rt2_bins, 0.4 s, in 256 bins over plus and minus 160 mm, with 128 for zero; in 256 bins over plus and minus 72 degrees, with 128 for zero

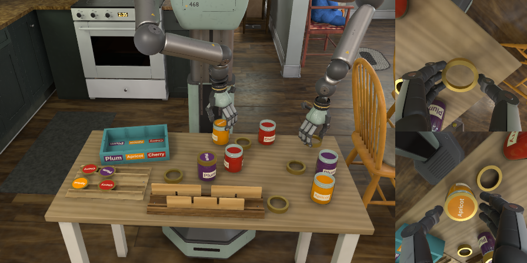R 243 59 901, 2 5 -100, 56 83 6, 71, tips 0 -45 145, 23 44 147, 0 44 147, -23 44 147. L 268 440 850, 1 -4 -100, -53 85 -4, 65, tips 0 39 145, 23 -36 146, 0 -43 147, -23 -36 147. Base. Camera 1536 79 1703, -83 -8 -55, -8 100 -2

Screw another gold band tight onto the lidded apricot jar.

0 125 124 137 141 124 113 108 128 128 128 128 128 128 128 128 128 128 128 128 128 121 164 128 128 128 155 128 128 128 128 128 128 128 128 128 128 128 128 128 128 128
